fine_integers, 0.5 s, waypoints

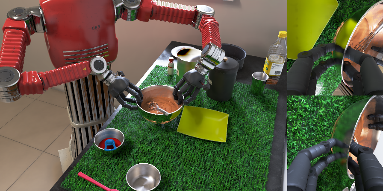R 414 139 919, 35 61 -72, 36 62 70, 0, tips 19 -5 145, 18 8 146, -18 8 146, -18 -6 146. L 460 312 922, 0 -57 -82, 0 -82 57, 0, tips 18 7 146, 18 -6 145, -18 -6 146, -18 6 147. Camera 1340 -186 1690, -75 28 -60, 36 93 -1
41418,13946,91909,7040,26512,10775,0,1870,-477,14534,1842,826,14625,-1842,839,14626,-1842,-600,14578,46045,31194,92232,25394,-9,-26,0,1823,664,14578,1842,-598,14512,-1842,-619,14601,-1842,627,14677

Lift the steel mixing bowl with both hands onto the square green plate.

41477,14029,92453,7080,26313,10949,0,1843,2189,12768,1842,-3104,11767,-1842,-3137,11776,-1842,3007,11880,46166,31398,92623,25337,6,7,0,1839,-2026,12831,1842,3052,11830,-1842,3345,11662,-1842,-3444,11561
